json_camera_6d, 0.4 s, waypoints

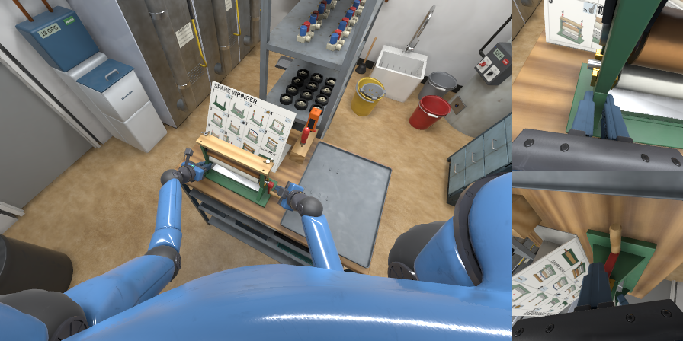R 96 75 865, -33 -19 92, -42 91 4, 0. L -228 -24 973, 37 -25 90, 88 41 -24, 16. Base. Camera 1748, 0 -51 -86
{"right": {"position": [0.096, 0.075, 0.865], "rotation": [0.848, 0.371, 0.379, -0.417, 0.908, 0.043], "gripper": 0.000}, "left": {"position": [-0.228, -0.024, 0.973], "rotation": [0.308, -0.876, -0.372, 0.878, 0.412, -0.243], "gripper": 0.016}, "base": [0.000, 0.000, 0.000]}

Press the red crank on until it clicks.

{"right": {"position": [0.096, 0.076, 0.865], "rotation": [0.848, 0.371, 0.380, -0.417, 0.908, 0.045], "gripper": 0.038}, "left": {"position": [-0.228, -0.023, 0.972], "rotation": [0.308, -0.876, -0.372, 0.878, 0.413, -0.244], "gripper": 0.000}, "base": [0.000, 0.000, 0.001]}
